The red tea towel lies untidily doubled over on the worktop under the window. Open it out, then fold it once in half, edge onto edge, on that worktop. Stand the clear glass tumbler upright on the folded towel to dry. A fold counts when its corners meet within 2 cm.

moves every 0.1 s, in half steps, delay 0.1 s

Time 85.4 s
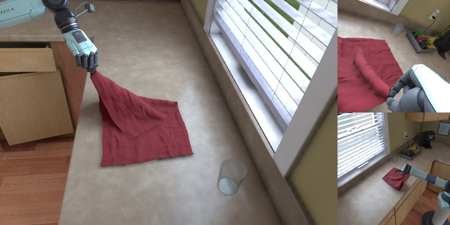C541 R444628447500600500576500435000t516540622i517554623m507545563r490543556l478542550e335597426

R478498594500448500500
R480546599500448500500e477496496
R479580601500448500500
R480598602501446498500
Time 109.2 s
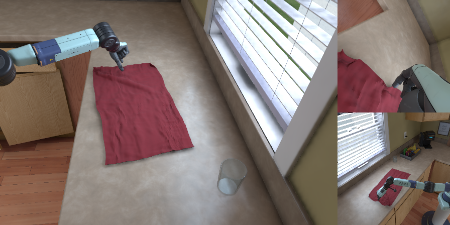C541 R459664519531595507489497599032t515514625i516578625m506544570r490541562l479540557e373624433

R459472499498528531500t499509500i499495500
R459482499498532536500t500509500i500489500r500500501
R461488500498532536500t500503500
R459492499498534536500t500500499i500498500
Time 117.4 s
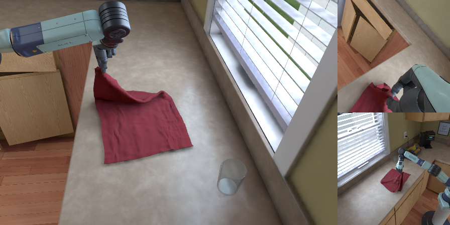C541 R457626438499600501453499588000t516540623i517554624m507545563r490543556l478542551e382596403

R518592390499466502500e531502467
R518590393500468500500e534502462
R517584399500470500500e534504462
R514572416500474500500e530504469
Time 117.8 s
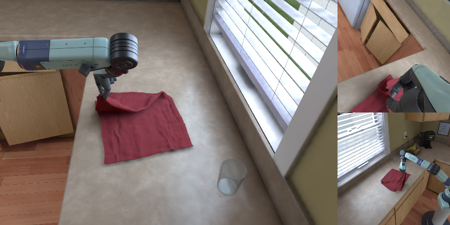C541 R460641421499600501438499578000t516540623i517554624m507545563r490543556l478542551e386596399

R510556434498480499500e523506476
R507534460e515504486
R503518479
hold
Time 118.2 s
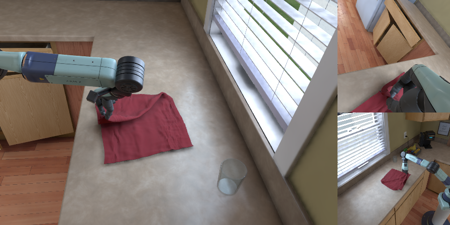C541 R462650410500600501429499570000t516540623i517554624m507545563r490543556l478542551e390597395

hold
hold
hold
R497476512501504498500
R496450523502510497500
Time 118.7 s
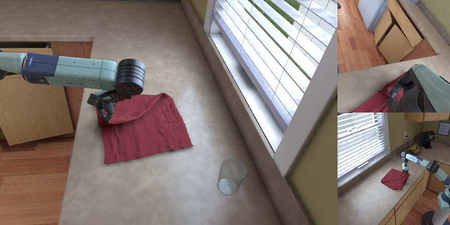C541 R462651409500600500428500570000t516540623i517554624m507545563r490543556l478542551e390597394

R494418538504516493500
R492400546503522490500
R491390552504524489500
R491392552504524489500
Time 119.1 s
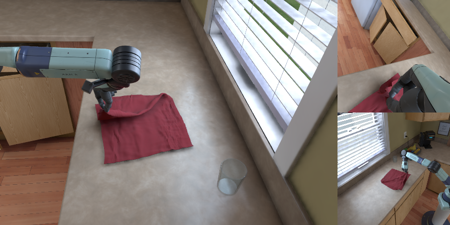C541 R461641413503600501433501575000t516540623i517554624m507545563r490543556l478542551e387594394

R493408544505520491500
R493428535504514493500
R495456520503510495500
R497476510
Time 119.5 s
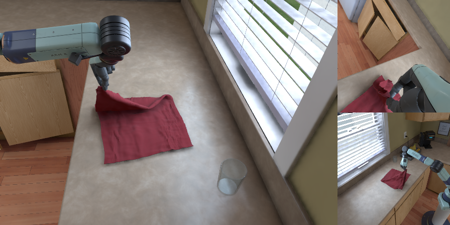C541 R460626421508600503442503582000t516540623i517554624m507545563r490543556l478542551e382590393

hold
hold
hold
hold
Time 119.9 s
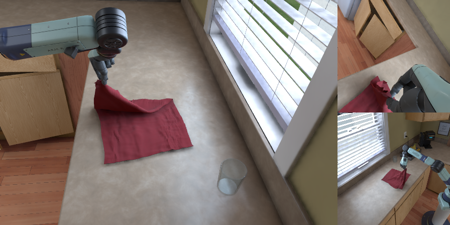C541 R460623422510599503445503583000t516540623i517554624m507545563r490543556l478542551e381589393

hold
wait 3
R504486521
R508472542501502498500
R512456563502504497500
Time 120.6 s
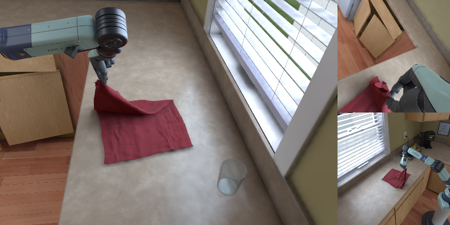C541 R460623422510599503445503583000t516540623i517554624m507545563r490543556l478542551e381589393

R514448571503506495500e531528511
R514452568
R509460556502504497500
R505476535
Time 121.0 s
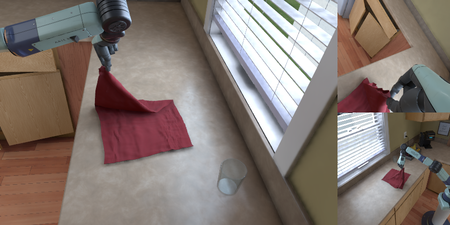C541 R462616433512599504447503585000t516540623i517554624m507545563r490543556l478542551e385593395

hold
hold
R501498503
hold
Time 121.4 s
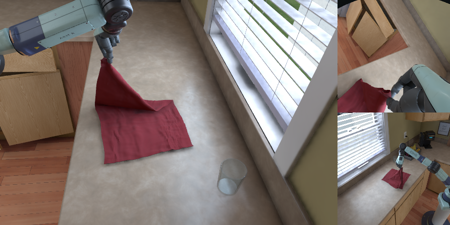C541 R463613437513599504447503585000t516540623i517554624m507545563r490543556l478542551e388595395

hold
hold
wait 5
R505490503
R510480506
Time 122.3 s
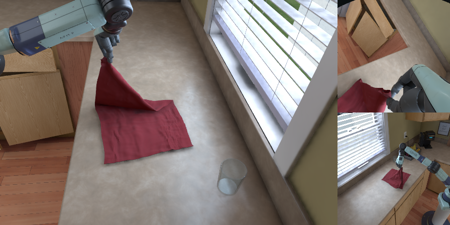C541 R463613437513599504447503585000t516540623i517554624m507545563r490543556l478542551e388595395

R515474506501500498500
R513476505
R510484503
R503490502
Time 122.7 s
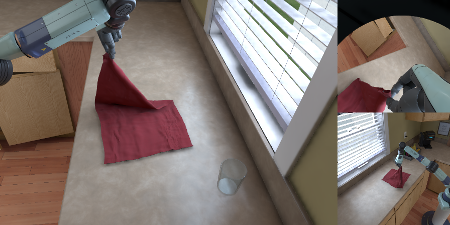C541 R465609438513599505447503585000t516540623i517554624m507545563r490543556l478542551e393598392

R502496501
hold
hold
hold
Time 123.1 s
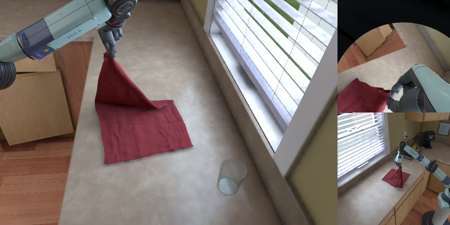C541 R465608438514599505448503585000t516540623i517554624m507545563r490543556l478542551e395600391

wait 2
R501494505501506498500
R501486510503510495500
R502482513504514493500e475484515
R503482511504514493500e475486515
R503488506503510495500e483490513
